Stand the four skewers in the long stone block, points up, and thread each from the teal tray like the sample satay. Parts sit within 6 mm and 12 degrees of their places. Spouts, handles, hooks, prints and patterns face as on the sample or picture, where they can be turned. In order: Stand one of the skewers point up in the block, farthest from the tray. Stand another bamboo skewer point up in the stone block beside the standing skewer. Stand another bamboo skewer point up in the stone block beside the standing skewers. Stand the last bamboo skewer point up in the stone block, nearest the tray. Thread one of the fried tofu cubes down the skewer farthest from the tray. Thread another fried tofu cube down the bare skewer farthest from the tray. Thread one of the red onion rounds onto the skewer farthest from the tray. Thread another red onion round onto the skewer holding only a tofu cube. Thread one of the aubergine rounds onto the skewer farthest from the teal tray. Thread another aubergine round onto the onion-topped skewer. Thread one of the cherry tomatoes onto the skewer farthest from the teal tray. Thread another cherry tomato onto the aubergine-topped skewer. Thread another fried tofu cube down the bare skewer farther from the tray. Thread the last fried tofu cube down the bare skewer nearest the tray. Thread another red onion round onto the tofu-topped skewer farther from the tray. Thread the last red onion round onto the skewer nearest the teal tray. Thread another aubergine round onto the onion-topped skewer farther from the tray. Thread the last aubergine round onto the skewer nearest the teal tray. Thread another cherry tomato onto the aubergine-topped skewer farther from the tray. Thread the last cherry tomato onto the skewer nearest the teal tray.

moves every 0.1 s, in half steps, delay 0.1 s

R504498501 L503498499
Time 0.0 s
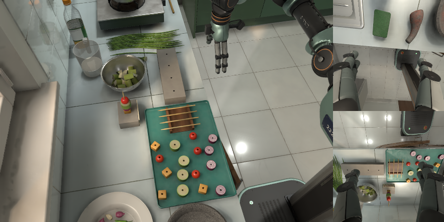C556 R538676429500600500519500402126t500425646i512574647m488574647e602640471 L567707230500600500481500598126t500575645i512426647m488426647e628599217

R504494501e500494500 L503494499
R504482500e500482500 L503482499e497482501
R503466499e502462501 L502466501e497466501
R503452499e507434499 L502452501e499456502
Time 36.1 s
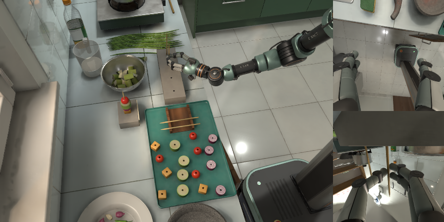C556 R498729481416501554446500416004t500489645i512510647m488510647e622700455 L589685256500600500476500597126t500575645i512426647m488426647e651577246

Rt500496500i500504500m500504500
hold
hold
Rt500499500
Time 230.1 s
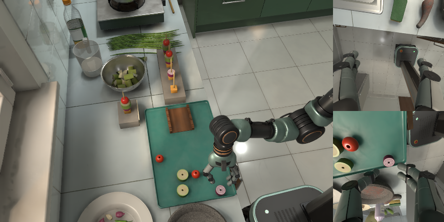C556 R541736333506595469600494502040t500471645i512528647m488528647e612703370 L589685216500600500478500598126t500575645i512426647m488426647e651577205

R504526489500492500500
R503510499
hold
hold
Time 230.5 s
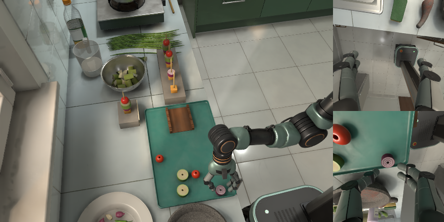C556 R542741330509595470599493508040t500471645i512528647m488528647e612703366 L589685216500600500478500598126t500575645i512426647m488426647e651577205

hold
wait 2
R500500506
hold
hold
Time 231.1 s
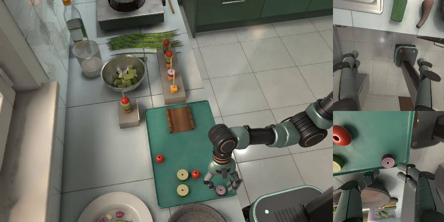C556 R541741331508595470600494507040t500471645i512528647m488528647e612703366 L589685216500600500478500598126t500575645i512426647m488426647e651577205

hold
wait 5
R502514501
R502530501
R504538501
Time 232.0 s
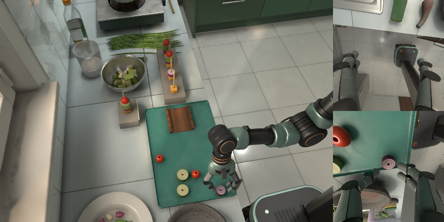C556 R541743331508595470600494507040t500471645i512528647m488528647e612703367 L589685216500600500478500598126t500575645i512426647m488426647e651577205

R501532503
R501520503
hold
hold
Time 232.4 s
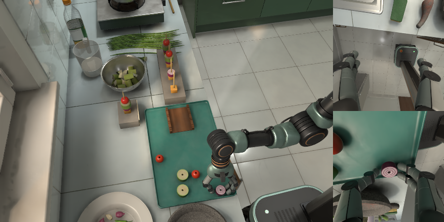C556 R541749331508595470600493507039t500471645i512528647m488528647e613703367 L589685216500600500478500598126t500575645i512426647m488426647e651577205

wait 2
Rt500505500i500494500m500495500
hold
R502500501m500495500
R502500501t500505500i500494500m500495500
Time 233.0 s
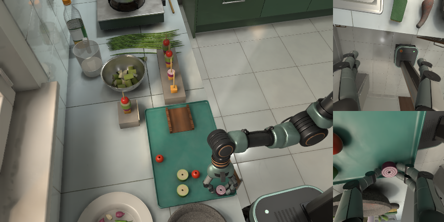C556 R542749331509595470600493507032t500475645i512524647m488524647e613703367 L589685216500600500478500598126t500575645i512426647m488426647e651577205

Rt500499500i500494500m500499500
R502496501t500503499i500497499m500498499
R501476503t500506498i500495498m500495498
R499454508498502499500t500509497m500495498
R489440528498512499500t500507498i500497499m500496499
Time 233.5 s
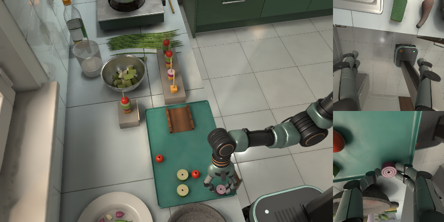C556 R542745331508595470600493507030t500475645i512522647m488522646e613703367 L589685216500600500478500598126t500575645i512426647m488426647e651577205

R479436552500522500500i500496499
R471446572500528500500
R465454587500534500500
R461458592500538500500
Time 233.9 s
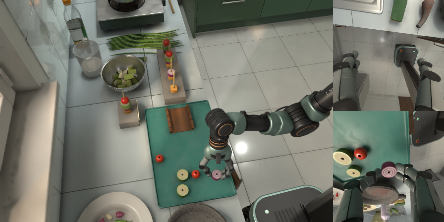C556 R536733343503595469599493489029t500476645i512522647m488522646e609703376 L589685216500600500478500598126t500575645i512426647m488426647e651577205

R462460588500538500500
R463460586500536500500
R462460588500536500500
R463460586499538502500
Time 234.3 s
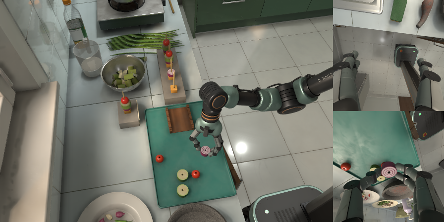C556 R527725362494595469592493462029t500476645i512522647m488522646e603699396 L589685216500600500478500598126t500575645i512426647m488426647e651577205

R462458588499538502500
R462460588500536500500
R462460588500538500500
R462458588500538500500
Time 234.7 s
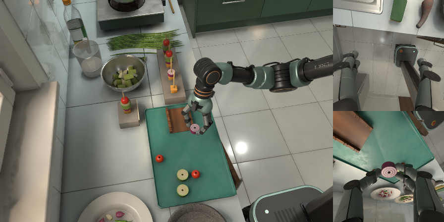C556 R518716381486595472578493438029t500476645i512522647m488522646e600691413 L589685216500600500478500598126t500575645i512426647m488426647e651577205

R464460585500536500500
R463460586500538500500
R462458588499538502500
R465458587499538502500
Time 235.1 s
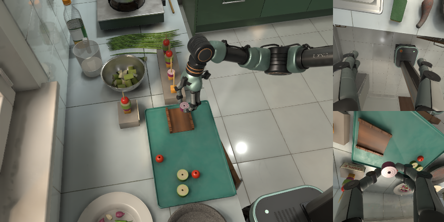C556 R509708400479595477557493418029t500476645i512522647m488522646e596681424 L589685216500600500478500598126t500575645i512426647m488426647e651577205

R467462588502536501500
R471464594502536501500
R480470598500534500500
R493478603500530500500
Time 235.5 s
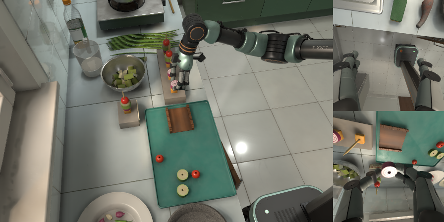C556 R502700420473595483533493406029t500476645i512522647m488522646e593672430 L589685216500600500478500598126t500575645i512426647m488426647e651577205

R502486602502528501500
R508492581502520501500
R512496556500512500500
R509498527
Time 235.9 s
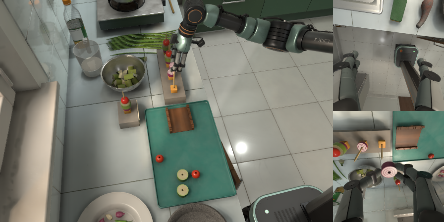C556 R502698441470595488515493401029t500476645i512522647m488522646e596664439 L589685216500600500478500598126t500575645i512426647m488426647e651577205

R506498507502502501500
R503498499
hold
hold
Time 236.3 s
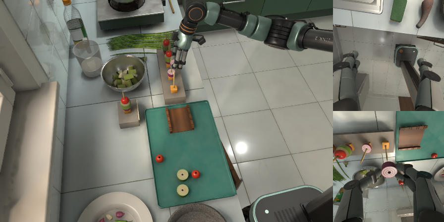C556 R502698443470595489514493401029t500476645i512522647m488522646e596663439 L589685216500600500478500598126t500575645i512426647m488426647e651577205

hold
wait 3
R502514501499500497500
R502528501500500494500t500511497i500491498m500492498
R502534501t500519493i500485495m500486496
